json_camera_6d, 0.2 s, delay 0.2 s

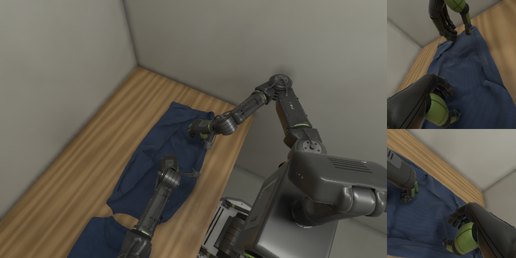R 19 40 992, -5 49 87, -85 -48 22, 32, tips 15 23 125, 21 70 125, 4 71 126, -13 71 122, -28 73 109. L -93 186 977, -6 50 87, 10 87 -49, 31, tips 15 -24 124, 21 -70 125, 4 -70 125, -12 -71 121, -28 -73 109. Base. Camera 984, 5 -50 -87
{"right": {"position": [0.019, 0.040, 0.992], "rotation": [-0.528, 0.727, -0.438, -0.848, -0.483, 0.219], "gripper": 0.032, "thumb": [0.015, 0.023, 0.125], "index": [0.021, 0.070, 0.125], "middle": [0.004, 0.071, 0.126], "ring": [-0.013, 0.071, 0.122], "little": [-0.028, 0.073, 0.109]}, "left": {"position": [-0.093, 0.186, 0.977], "rotation": [0.993, -0.063, 0.102, 0.105, 0.865, -0.490], "gripper": 0.031, "thumb": [0.015, -0.024, 0.124], "index": [0.021, -0.070, 0.125], "middle": [0.004, -0.070, 0.125], "ring": [-0.012, -0.071, 0.121], "little": [-0.028, -0.073, 0.109]}, "base": [0.000, 0.000, 0.000]}

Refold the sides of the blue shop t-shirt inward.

{"right": {"position": [0.019, 0.040, 0.992], "rotation": [-0.528, 0.727, -0.439, -0.848, -0.483, 0.219], "gripper": 0.032, "thumb": [0.015, 0.023, 0.125], "index": [0.021, 0.070, 0.125], "middle": [0.004, 0.071, 0.125], "ring": [-0.013, 0.070, 0.122], "little": [-0.027, 0.072, 0.109]}, "left": {"position": [-0.087, 0.192, 0.987], "rotation": [0.993, -0.064, 0.104, 0.107, 0.865, -0.491], "gripper": 0.031, "thumb": [0.015, -0.024, 0.124], "index": [0.021, -0.069, 0.125], "middle": [0.004, -0.070, 0.125], "ring": [-0.012, -0.071, 0.121], "little": [-0.028, -0.073, 0.109]}, "base": [0.000, 0.000, 0.000]}
